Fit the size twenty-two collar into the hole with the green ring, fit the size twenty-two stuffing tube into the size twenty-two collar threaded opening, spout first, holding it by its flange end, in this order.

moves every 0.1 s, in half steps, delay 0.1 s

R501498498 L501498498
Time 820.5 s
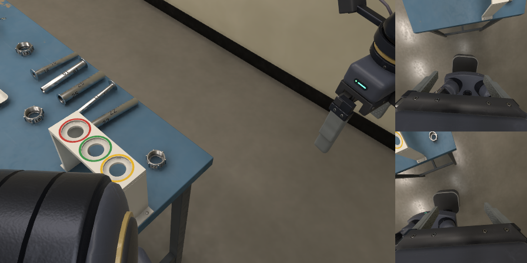C551 R562596328500600500582500557110e601569268 L486592258500600500582500557110e486566187

B504499503
B514496511
B529492521
B542488531
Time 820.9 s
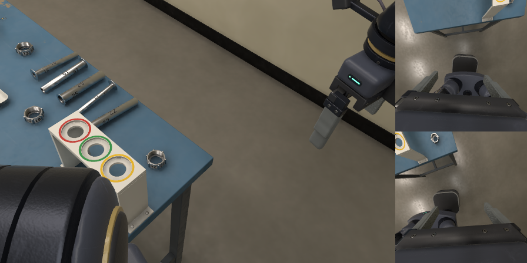C551 R558596331500600500581500559110e599569271 L484592259500600500581500559110e485566188

B553486538
L497502503 B558485543
B561484544
B558484543
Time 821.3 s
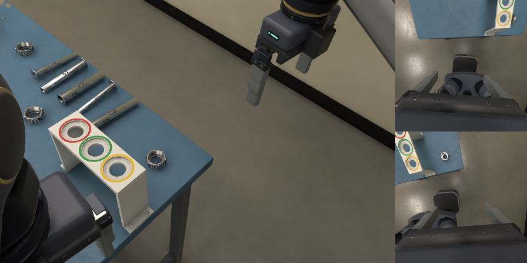C551 R535596352500600500574500567110e584569294 L469592273500600500574500567110e479566200

B551486538
B542489531
B528493520
B513496510
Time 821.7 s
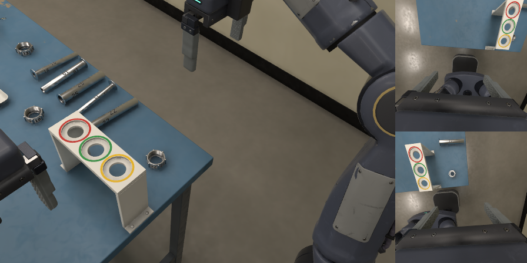C551 R512596369500600500567500574110e565569317 L454593283500600500567500574110e471566212

hold
R503498495
hold
hold
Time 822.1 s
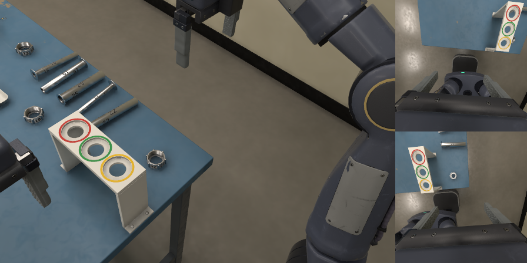C551 R510596369500600500566500575110e562569320 L454592283500600500566500575110e470566214

hold
hold
hold
R493520498500504500460
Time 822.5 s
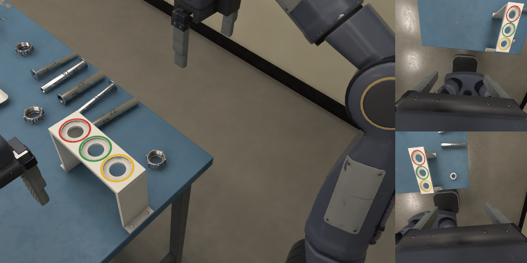C551 R510596370500600500566500575110e562569321 L453592283500600500566500575110e470566214

R485544500500508500460
R477572501500514500460
R473584502500518500500
R471594500500520500465
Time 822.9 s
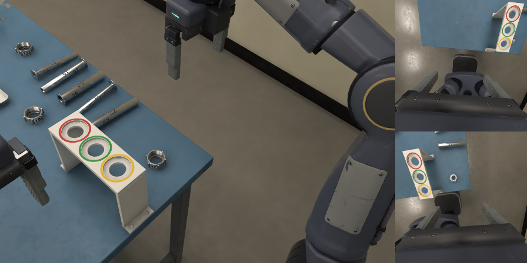C551 R506607370500600500571500570093e563569320 L453592283500600500566500575110e470566214

R469596501501520502500
R469596501501518502500
R469596501500518500500
R471592502500518500500
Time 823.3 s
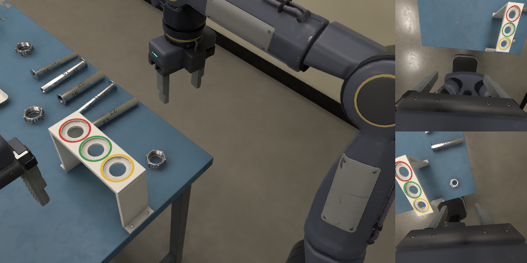C551 R500627371500600499580500560066e561570322 L453592283500600500566500575110e470566214

R471594500502520501500
R469594501502520501500
R469592501500518500500
R471592502500518500500
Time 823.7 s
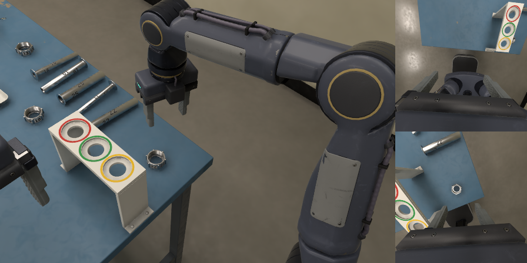C551 R493647372500600500588500548066e556571325 L453592283500600500566500575110e470566214

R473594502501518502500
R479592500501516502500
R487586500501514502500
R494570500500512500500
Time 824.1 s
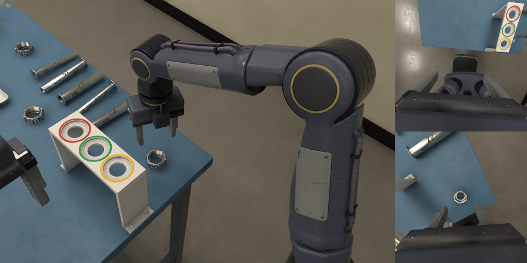C551 R488667372500600500593500537066e547575330 L453592283500600500566500575110e470566214

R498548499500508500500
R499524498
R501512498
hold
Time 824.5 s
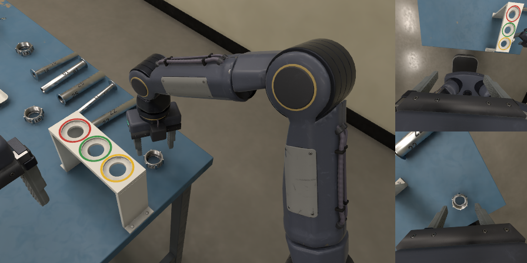C551 R487676372500600499595500532066e543578333 L453592283500600500566500575110e470566214

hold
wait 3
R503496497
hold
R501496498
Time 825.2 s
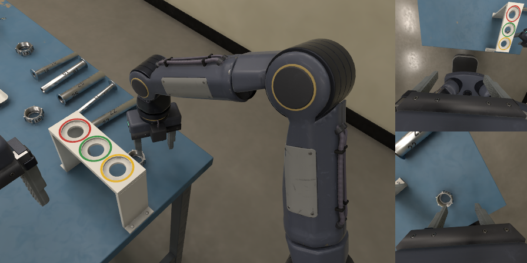C551 R488676372500600500595500532066e543578333 L453592283500600500566500575110e470566214

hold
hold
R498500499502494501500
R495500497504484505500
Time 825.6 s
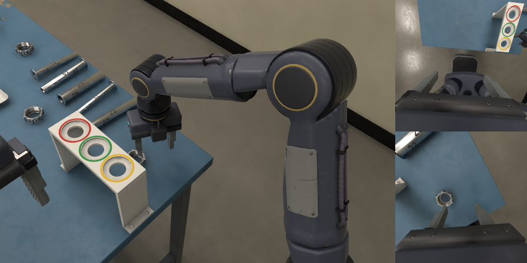C551 R488676372500600500595500533066e543577333 L453592283500600500566500575110e470566214

R493498498506472507500
R491498498506466507500
R489498499506464507500
R489500497506464507500
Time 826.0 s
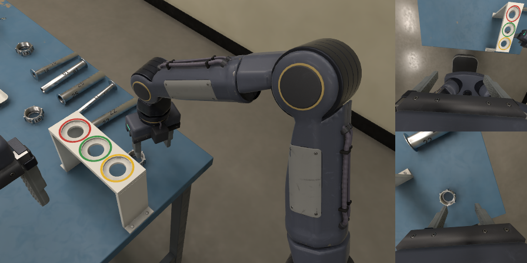C551 R486676372496600503586502551066e544577333 L453592283500600500566500575110e470566214

R489498497506464507500
R489498497507462508500
R489498497507464508500
R489500497507464508500
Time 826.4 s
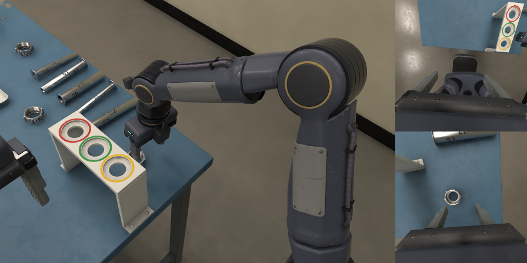C551 R483676372489599506569503572066e546577334 L453592283500600500566500575110e470566214

R489500497504464507500
R491500497504464507500
R489498497506462507500
R488498495507462508500
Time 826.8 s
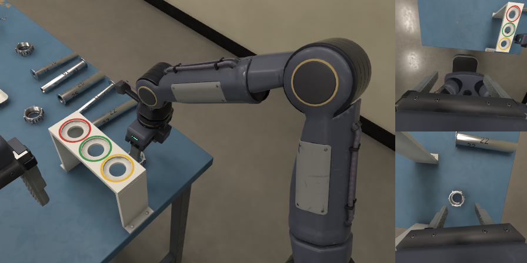C551 R481676372483598506548503588066e549577335 L453592283500600500566500575110e470566214

R489498497507464508500
R489498497507464508500
R491498497506472505500
R494498495503480503500
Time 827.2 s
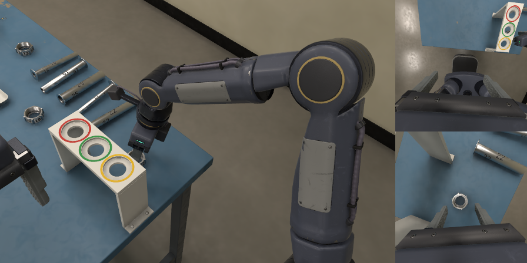C551 R478676371476597505523501597066e551578336 L453592283500600500566500575110e470566214

R497498497501488504500
R499498498501494502500
hold
hold
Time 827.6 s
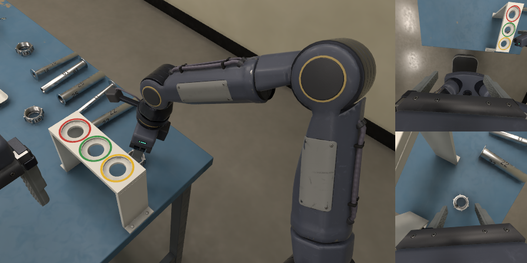C551 R477676371474597504516500599066e552579337 L453592283500600500566500575110e470566214

R496514499500494500500
R491528498500490500500
R487536500500492500500
R489534499
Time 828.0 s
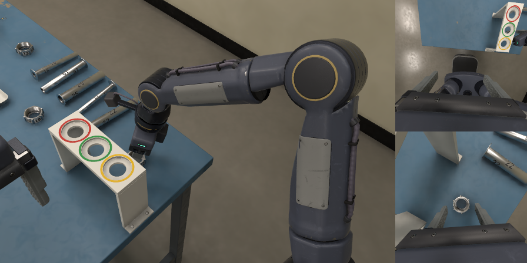C551 R476680371475597503511500599066e550580339 L453592283500600500566500575110e470566214

R491532498
R494524500
R498514499
R500506500
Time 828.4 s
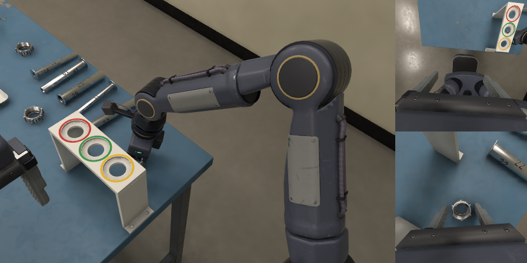C551 R474686371474597502511500599066e546583342 L453592283500600500566500575110e470566214

hold
hold
hold
R501498498502500499460
R501498498502500499460
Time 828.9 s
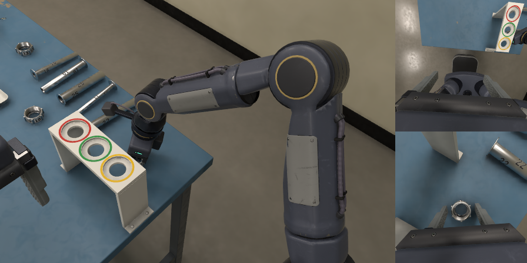C551 R474687372474597503511500599066e546584342 L453592283500600500566500575110e470566214

R499498498500498500460
hold
R501500498500500500460
R501500498500500500490
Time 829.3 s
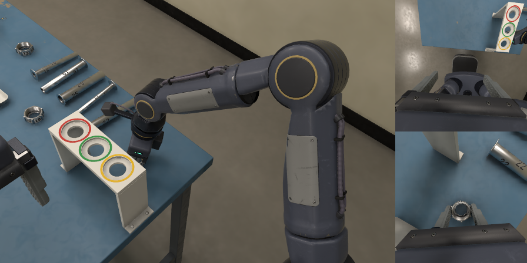C551 R474687371474597503510500600047e546584342 L453592283500600500566500575110e470566214

R501488498500502500490
R502468499500504500490
R499440498500506500500
R499416496500510500500
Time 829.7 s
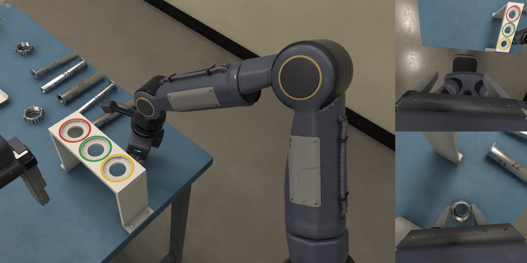C551 R474683371475597503512500599047e547582341 L453592283500600500566500575110e470566214

R496402493500514500500
R493400490500520500500
R490400486500524500500
R490396486500528500500
